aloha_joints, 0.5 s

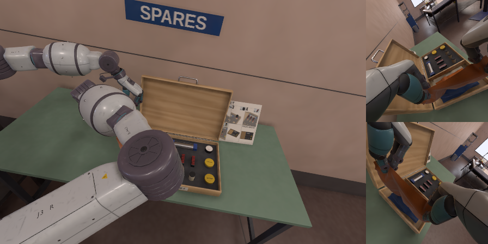R joints 138 32 -107 113 82 -96 128, 667 -72 293, -8 11 -99, 64 -76 -14, 0, tips 21 51 154, 30 64 155, 8 60 154. L joints 126 29 -96 79 106 -60 -12, 839 9 317, -5 7 -100, -50 86 9, 0, tips 18 -51 153, 31 -61 154, 4 -60 154. Torso joints 456. Base. Camera 296 -562 928, 67 31 -67, 52 -84 13
[2.202, 0.508, -1.677, 1.377, 1.845, -1.040, -0.208, 0.00, 0.018, -0.051, 0.153, 0.031, -0.061, 0.154, 0.004, -0.060, 0.154, 2.406, 0.561, -1.874, 1.978, 1.436, -1.674, 2.232, 0.00, 0.021, 0.051, 0.154, 0.030, 0.064, 0.155, 0.008, 0.060, 0.154, 0.456, 0.000, 0.000, 0.000]

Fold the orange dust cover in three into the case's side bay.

[2.203, 0.560, -1.667, 1.423, 1.843, -1.054, -0.213, 0.00, 0.027, -0.090, 0.134, 0.028, -0.035, 0.141, 0.007, -0.049, 0.148, 2.401, 0.517, -1.852, 1.979, 1.460, -1.694, 2.272, 0.00, 0.027, 0.092, 0.134, 0.028, 0.036, 0.142, 0.007, 0.048, 0.148, 0.457, 0.000, 0.000, 0.000]
